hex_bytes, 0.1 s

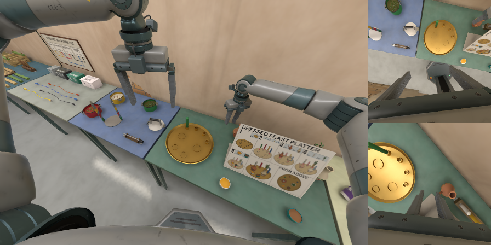R 285 566 509, -1 100 1, 98 0 21, 39. L -107 268 332, 0 100 0, 99 0 -10, 128. Base. Camera 739, 0 75 66, 100 0 0

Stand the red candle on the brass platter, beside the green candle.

76D90D803800800800B2F800800800800800800000800800800
